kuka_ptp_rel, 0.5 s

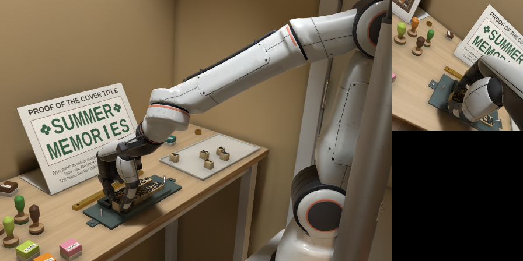R joints -32 -13 136 -47 34 51, 469 201 46, 1 0 -100, 100 4 1, 10, tips 22 45 176, 22 87 177, 9 64 89, -14 61 79, -31 59 72. Torso joints 372. Base. Camera -209 731 571, 60 -71 -37, -75 -66 5

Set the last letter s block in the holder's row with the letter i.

PTP_REL {A1 1.99, A2 -0.82, A3 0.93, A4 1.59, A5 -1.31, A6 -2.28}
GRIP(0.0)
